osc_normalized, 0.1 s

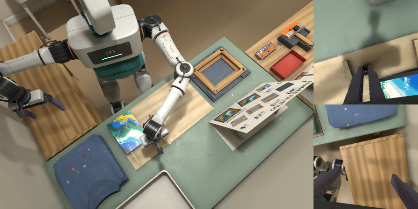R 310 -370 207, 0 0 -100, 0 -100 0, 128. L 567 85 32, 0 0 -100, 21 -98 0, 12. Base. Camera 764 84 1027, -37 6 -93, 29 95 -5

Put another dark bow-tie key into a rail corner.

[0.000, 0.000, 0.000, 0.000, 0.000, 0.000, -1.00, 0.000, 0.000, 0.087, 0.000, 0.000, 0.000, 1.00, 0.000, 0.000, 0.000]
